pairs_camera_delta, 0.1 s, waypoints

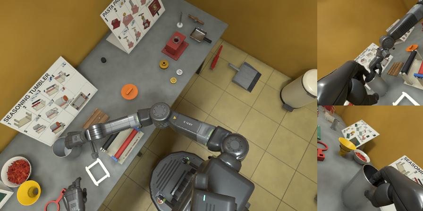R -436 208 1096, -32 33 89, -93 8 -36, 0, tips 16 41 123, 22 53 125, 7 52 125, -10 40 60, -20 39 55. L -335 348 926, -16 -16 98, 32 93 20, 25, tips 15 -19 124, 15 -75 125, 6 -44 74, -10 -40 66, -21 -39 60. Base. Camera 1225, -1 -29 -96

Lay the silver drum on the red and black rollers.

R: position x=+0 y=+0 z=-1 rotation rx=+0.0 ry=-0.1 rz=+0.5 thumb thumb_x=+5 thumb_y=+37 thumb_z=-22 index index_x=-3 index_y=-19 index_z=-10 middle middle_x=-3 middle_y=-21 middle_z=-13 ring ring_x=+0 ring_y=+1 ring_z=-3 little little_x=+0 little_y=+0 little_z=-2 | L: position x=+0 y=+0 z=+0 rotation rx=-0.2 ry=+0.0 rz=-0.2 grip=+1 thumb thumb_x=+0 thumb_y=+0 thumb_z=+0 index index_x=+0 index_y=+0 index_z=+0 middle middle_x=-1 middle_y=+0 middle_z=+0 ring ring_x=+0 ring_y=+0 ring_z=+0 little little_x=+0 little_y=+0 little_z=+0 | base forward=+0 left=+0 turn_left=+0.0
